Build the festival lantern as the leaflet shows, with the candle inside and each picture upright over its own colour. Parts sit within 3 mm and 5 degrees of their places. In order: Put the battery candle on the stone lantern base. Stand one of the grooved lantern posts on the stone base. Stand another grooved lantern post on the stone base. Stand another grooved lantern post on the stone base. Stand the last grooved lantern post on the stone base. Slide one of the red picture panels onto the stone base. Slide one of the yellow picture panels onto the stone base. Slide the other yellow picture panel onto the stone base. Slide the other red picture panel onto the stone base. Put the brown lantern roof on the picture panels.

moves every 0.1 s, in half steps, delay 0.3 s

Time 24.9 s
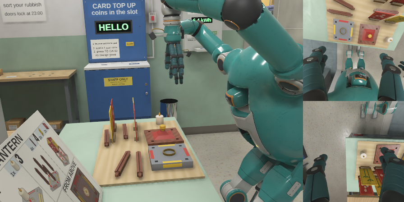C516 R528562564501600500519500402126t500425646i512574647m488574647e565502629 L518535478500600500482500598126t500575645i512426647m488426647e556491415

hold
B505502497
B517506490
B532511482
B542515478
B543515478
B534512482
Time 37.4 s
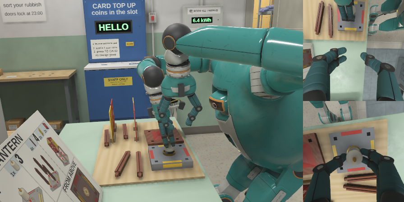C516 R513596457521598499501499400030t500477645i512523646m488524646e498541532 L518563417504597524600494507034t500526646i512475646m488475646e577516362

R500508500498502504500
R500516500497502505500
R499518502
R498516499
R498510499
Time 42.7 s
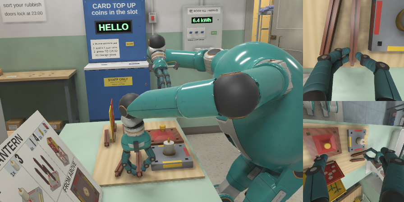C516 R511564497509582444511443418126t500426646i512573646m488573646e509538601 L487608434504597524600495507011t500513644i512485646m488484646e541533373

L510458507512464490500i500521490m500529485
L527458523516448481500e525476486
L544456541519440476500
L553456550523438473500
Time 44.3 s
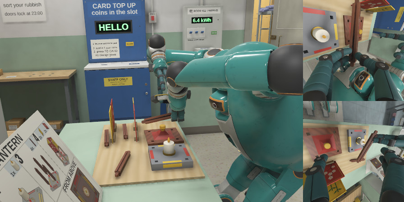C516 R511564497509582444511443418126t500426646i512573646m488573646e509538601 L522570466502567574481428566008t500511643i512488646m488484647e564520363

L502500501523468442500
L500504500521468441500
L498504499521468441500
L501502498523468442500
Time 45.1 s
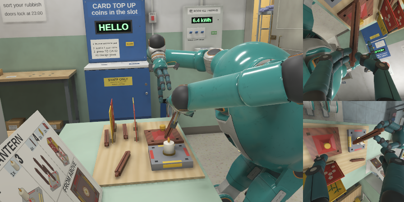C516 R511564497509582444511443418126t500426646i512573646m488573646e509538601 L524568469504535594406470515009t500512644i512488646m488484647e569524361

L502502501509486473500
L500500500505494487500
L500500500502498496500
hold
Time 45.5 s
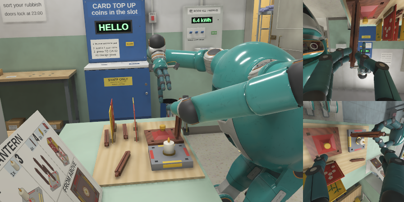C516 R511564497509582444511443418126t500426646i512573646m488573646e509538601 L524569469497524597400499497009t500512644i512488646m488484647e572525360

hold
hold
hold
hold
L499504497496508500500m500530483
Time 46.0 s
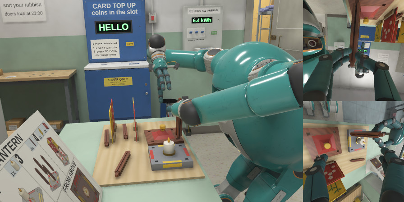C516 R511564497509582444511443418126t500426646i512573646m488573646e509538601 L524569469496523597400501496009t500512644i512488646m488484647e572525360

L497508496492516498500
L495510497489520499500e470496507
L496510498487520498500
L497508496487518498500
L497508496492516498500
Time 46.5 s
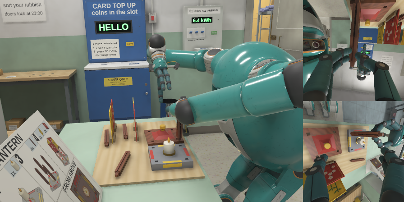C516 R511564497509582444511443418126t500426646i512573646m488573646e509538601 L524570468506528596400502506009t500512644i512488646m488484647e568525361

L498506499496510500500
hold
hold
hold
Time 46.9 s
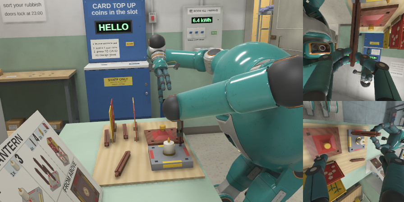C516 R511564497509582444511443418126t500426646i512573646m488573646e509538601 L524572468517534592401503517009t500512644i512488646m488484647e562526363

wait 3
L500508500
L503518499499500497500
L501524498
L500522500
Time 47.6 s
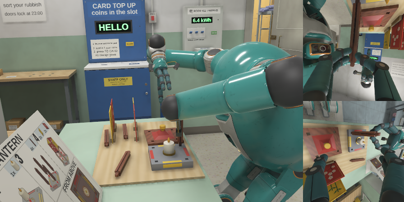C516 R511564497509582444511443418126t500426646i512573646m488573646e509538601 L524572468517535592401503517009t500512644i512488646m488484647e562526363

L500514500
hold
L500502500
hold
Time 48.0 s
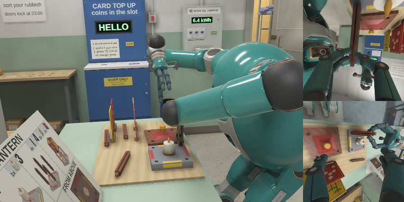C516 R511564497509582444511443418126t500426646i512573646m488573646e509538601 L524577468517534592402504517009t500512644i512488646m488484647e561527363

Lt500476488m500531482
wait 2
Lt500487495i500511496m500517493
Lt500499500i500499500m500500501
Lt500501499i500498500m500498500
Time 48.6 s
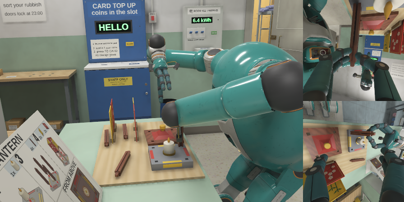C516 R511564497509582444511443418126t500426646i512573646m488573646e509538601 L524577468517535592401504517009t500512644i512488646m488484646e561527363

Lt500502499i500497500m500498499
Lt500503499i500496500m500497499
Lt500509500i500490500m500493499
Lt500509501i500491501m500494500
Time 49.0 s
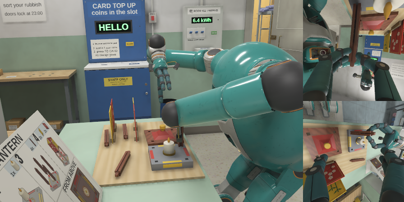C516 R511564497509582444511443418126t500426646i512573646m488573646e509538601 L524577468517535592401504517013t500514644i512487646m488481647e561527363

Lm500497500
hold
hold
Lt500501501i500499500
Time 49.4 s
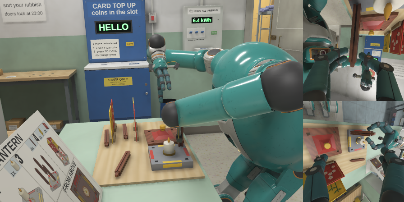C516 R511564497509582444511443418126t500426646i512573646m488573646e509538601 L524577468517535592401504517030t500523645i512478646m488476646e561528363

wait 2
L497484485
L491472469497500501500t500501500i500499500m500499500
L472484467485500503500
L448504473467500508500i500499500
L426528487450502510500
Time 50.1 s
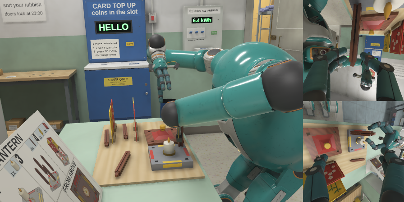C516 R511564497509582444511443418126t500426646i512573646m488573646e509538601 L524575465517535592401504517032t500525646i512476647m488476646e564526362

L412546500440502512500e413476543
L408554504435500512500
L408556504433500513500
L407558506432500514500
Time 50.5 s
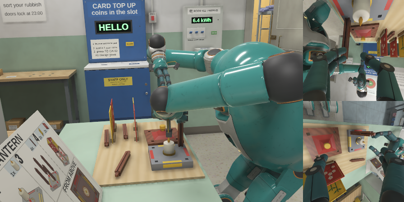C516 R511564497509582444511443418126t500426646i512573646m488573646e509538601 L511578461515560578401503517034t500526646i512475647m488475647e552522367

L409556507434500515500
L416552506437502513500e411472612
L426548505444502512500e425480612
L445538503457500509500e445490593
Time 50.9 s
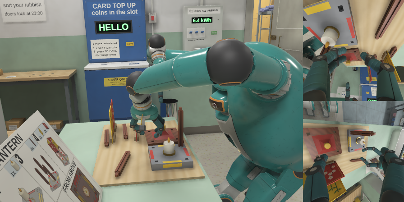C516 R511564497509582444511443418126t500426646i512573646m488573646e509538601 L491591461508591540401501516034t500526646i512475647m488475647e530516386

L461528502470500507500
L481516502484502505500
R500500500 L496506500495500502500
hold
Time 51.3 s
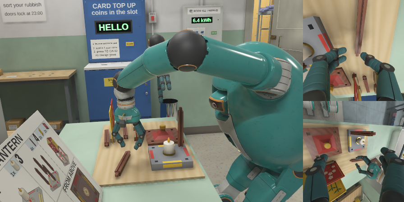C516 R511564497509582444511443418126t500426646i512573646m488573646e509538601 L476600461501600505401500517034t500526646i512475647m488475647e518513406

hold
hold
hold
hold
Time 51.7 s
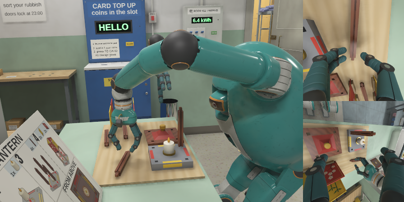C516 R511564497509582444511443418126t500426646i512573646m488573646e509538601 L474602461500600500401500517034t500526646i512475647m488475647e517513407

L501516498501500498500
L503532499t500495500i500504500m500504500
L503538499501500498500t500487500i500512500m500512500
L502530501t500487500i500512500m500512500
L500518500t500494500i500507500m500511500
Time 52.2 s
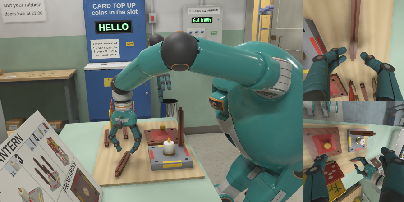C516 R511564497509582444511443418126t500426646i512573646m488573646e509538601 L475605461500600501401500517032t500525646i512476647m488475646e517515407

Lt500498499i500501499m500501499
Lt500487494i500510496m500509496
Lt500476487i500518492m500516492
Lt500470483i500523489m500522489
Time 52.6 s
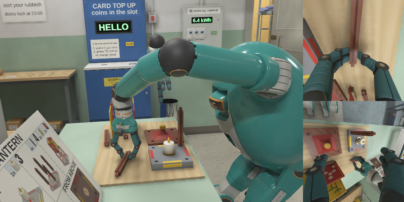C516 R511564497509582444511443418126t500426646i512573646m488573646e509538601 L475609461501600501401501517015t500516646i512484647m488484647e516518408

Lt500470483i500524489m500524489
L500496500t500469481i500526487m500525488
L500476500
L503450499503500499500
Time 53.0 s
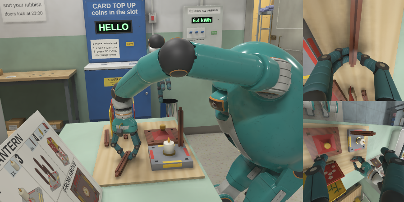C516 R511564497509582444511443418126t500426646i512573646m488573646e509538601 L475609461501600501401501517011t500513645i512485646m488485646e516518408

L520432492516498499500
L542424483534496499500
L563424474554492501500
L577430468565490500500
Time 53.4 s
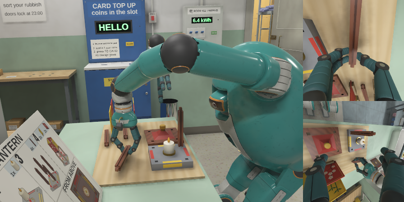C516 R511564497509582444511443419126t500426646i512573646m488573646e509538601 L476600460501600506401500516011t500513644i512485646m488485646e519514403

L585442465571490498500
L584452467573492497500
L584458467573494497500
L584462469572494496500
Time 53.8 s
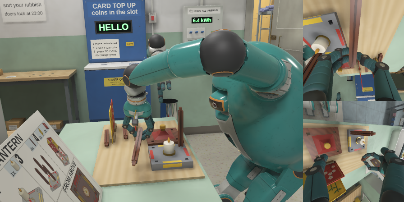C516 R511564497509582444511443419126t500426646i512573646m488573646e509538601 L492585455499587549400494508011t500513644i512485646m488485646e543516375

L584468469573494495500
L583474470573496493500
L577486472571496494500
L568496477563498496500
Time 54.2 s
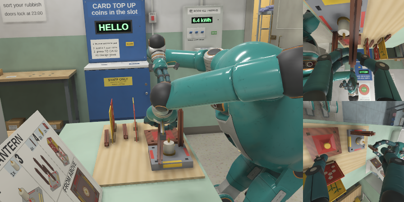C516 R511564497509582444511443419126t500426646i512573646m488573646e509538601 L510575449497550586400495500011t500513644i512485646m488485646e572522361

L552500482549498496500
L536500487533500497500
L519500494517500498500
hold
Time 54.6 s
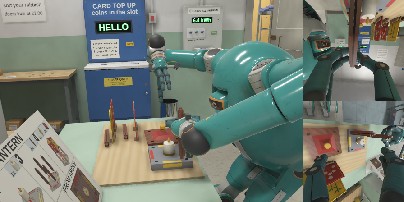C516 R511564497509582444511443418126t500426646i512573646m488573646e509538601 L525572444496507600400500496011t500513644i512485646m488485646e581523359

L502500501
L500500500500502500500
L500500500t500470483
hold
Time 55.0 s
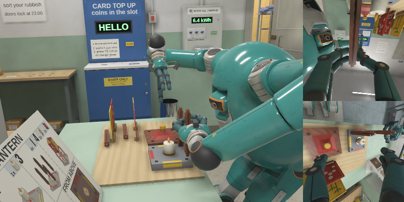C516 R511564497509582444511443418126t500426646i512573646m488573646e509538601 L527572443496500600400501496011t500513644i512485646m488485646e581524359

hold
L498508504
L497518505499498502500
L496522503
L498522499
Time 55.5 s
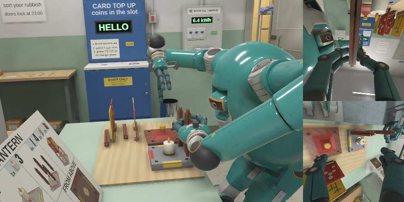C516 R511564497509582444511443418126t500426646i512573646m488573646e509538601 L527573443497500600400501497011t500513644i512485646m488485646e580524359

L500520500
L500518500
L500512500
hold
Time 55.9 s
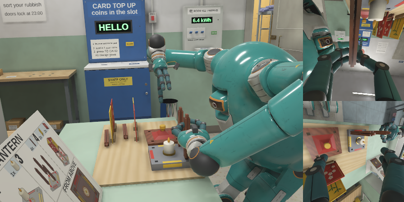C516 R511564497509582444511443418126t500426646i512573646m488573646e509538601 L527577444496500600400500496011t500513644i512485646m488485646e578527359

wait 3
Lt500484493i500514495m500514495
Lt500501500i500501500m500501500
Lt500501500i500499500m500499500
Lt500502500i500497500m500497500
Lt500502500i500496500m500496500
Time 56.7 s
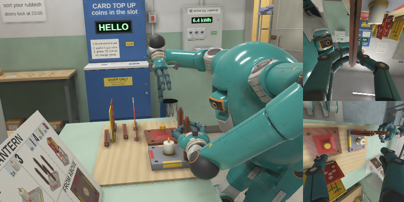C516 R511564497509582444511443418126t500426646i512573646m488573646e509538601 L527578444496500600400500496012t500514645i512485646m488485646e577527359

Lt500508500i500493500m500493500
Lt500508500m500495500
hold
hold
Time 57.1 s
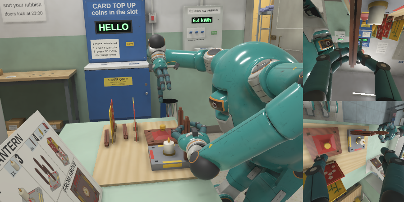C516 R511564497509582444511443418126t500426646i512573646m488573646e509538601 L527579444496500600400500496019t500517645i512481647m488481647e577527359

Lm500499500
hold
hold
R477492497 L501486476
R448482496 L501470451496500500500
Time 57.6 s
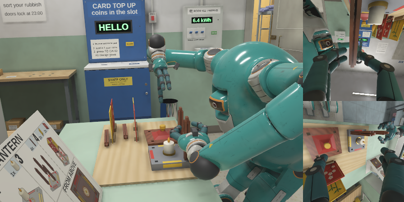C516 R511564497509582444511443418126t500426646i512573646m488573646e509538601 L527579444496500600400500496031t500524645i512476647m488476647e577527359

R418474498 L490444432479498498500
R396470505 L478420426460494495500
R389478533 L470406424448492496500
R389494562500500500500 L469408430446492495500
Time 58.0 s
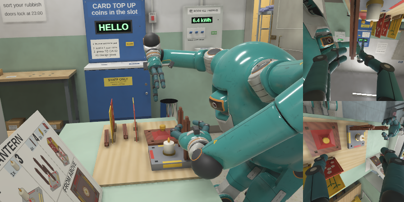C516 R501560497509582444511443418126t500426646i512573646m488573646e508538598 L526572434495507600400500495032t500525645i512476647m488476647e585521359

R394516580e515506523 L475424444457492496500
R411538582 L482448461472494497500
R443574576 L489476481485498499500
R472606569 L496494495
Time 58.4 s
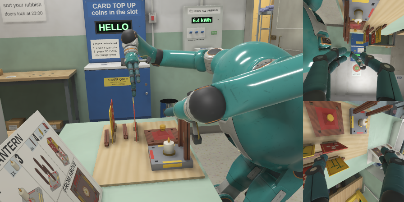C516 R476559508509582444511443419126t500426646i512573646m488573646e508539599 L520554419490543590401500489032t500525645i512476647m488476647e598512363

R486612562
R490598554
R492578541e525518526
R494552529e513512514
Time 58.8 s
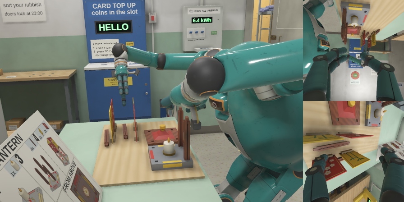C516 R468579524509582444511443419126t500426646i512573646m488573646e514547607 L518551417489550586401500488032t500525645i512476647m488476647e599511363

R497526514e506510505
R500508504e502502501
hold
hold
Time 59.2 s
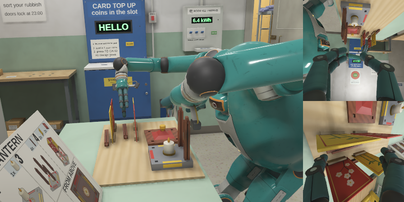C516 R467591530509582444511443419126t500426646i512573646m488573646e518551611 L518551417489549586401500488032t500525645i512476647m488476647e599512363

hold
hold
hold
R498516504
R495532504
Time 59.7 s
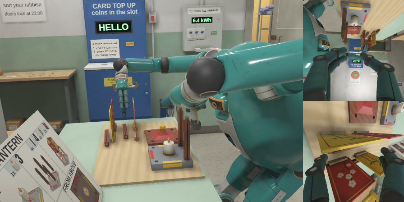C516 R467591530509582444511443418126t500426646i512573646m488573646e518551611 L518551417489549586401500488032t500525645i512476647m488476647e599511363

R496536503 L500500500
R500530500
R501518494
R503506486
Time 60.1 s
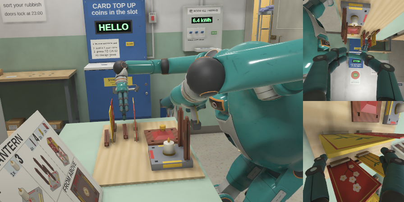C516 R466596531509582444511443418126t500426646i512573646m488573646e519553611 L518551417489549586401500488032t500525645i512476647m488476647e599511363

R502500479
R503500472
R506500462
R509500453
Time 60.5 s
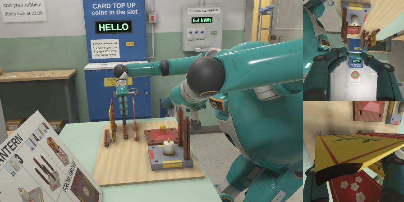C516 R467599528509582444511443418126t500426646i512573646m488573646e518555610 L518551417489549586401500488032t500525645i512476647m488476647e599511363

R509500448
R508500446
R507500447e480500474
R507500447499500502500
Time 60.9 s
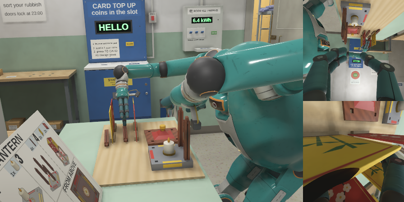C516 R468599519509582444511443419126t500426646i512573646m488573646e514557605 L518551417489549586401500488032t500525645i512476647m488476647e599511363

R507500452
R507498461
R505500478
R501500494500500500500
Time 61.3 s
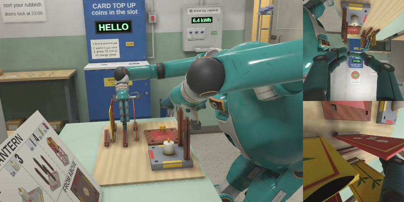C516 R470599508508582444512443419126t500426646i512573646m488573646e510557599 L518551417489549586401500488032t500525645i512476647m488476647e599512363

R500500500
hold
R500496500
R499476502
R496452503503504499500t500504500i500495500m500495500
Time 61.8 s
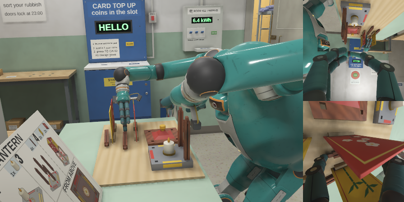C516 R470599505508582444512443419126t500426646i512573646m488573646e509558597 L518551417489549586401500488032t500525645i512476647m488476647e599512363

R485440494512522490500t500512500i500487500m500487500
R474438485519542481500t500511500i500487500m500488500
R467438476526556475500t500510500i500488500m500488500
R465442473529560474500t500507500i500488500m500488500
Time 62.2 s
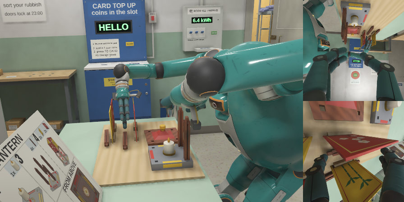C516 R469592505507583445508444417124t500429646i512570647m488570647e507553596 L518551417489549586401500488032t500525645i512476647m488476647e599512363

R468452470529562474500t500505499i500488500m500488500
R474464467528562476500t500505499i500488500m500488500e473446421
R487484460528564481500t500507500i500488500m500488500e480454425
R498504456528566485500t500508500i500488500m500488500
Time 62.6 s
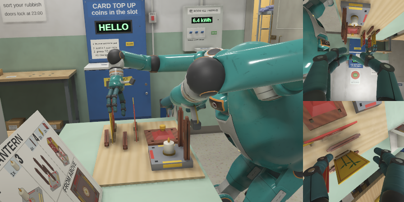C516 R462579500504592460464464414094t500442646i512553647m488553647e499541581 L518551417489549586401500488032t500525645i512476647m488476647e599512363

R504518453528566490500t500509500i500488500m500488500
R508526450526568493500t500509500i500488500m500488500
R519544454525566495500t500510500i500488500m500488500
R533562463524560497500t500509500i500495500m500495500
